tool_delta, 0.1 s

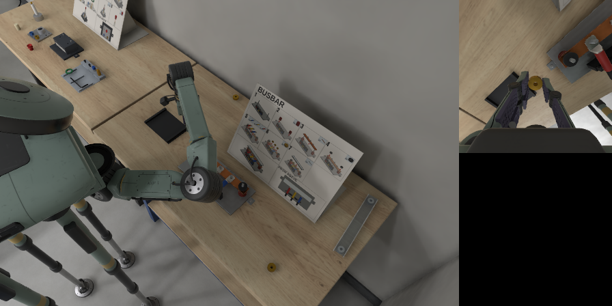R -149 972 817, 0 100 1, 4 1 -100, 25. Base. Camera 1086, 0 82 58, 100 0 0

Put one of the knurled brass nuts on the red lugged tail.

R533553501499500459489 B500500500
